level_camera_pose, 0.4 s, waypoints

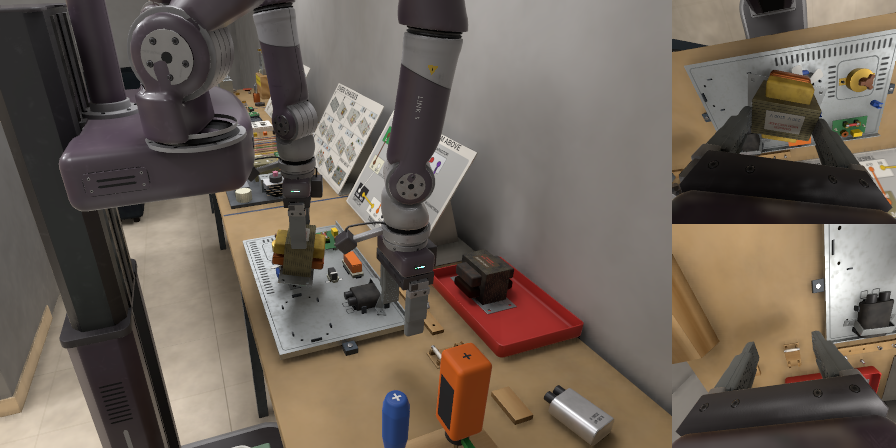R 90 456 601, -1 100 0, -32 -1 95, 75. L -82 434 839, -1 100 3, 2 -3 100, 86. Base. Camera 568, -1 45 89, 100 3 0
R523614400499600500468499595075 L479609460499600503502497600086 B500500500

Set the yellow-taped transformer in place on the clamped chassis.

R522614400 L481611443499600500482500598036
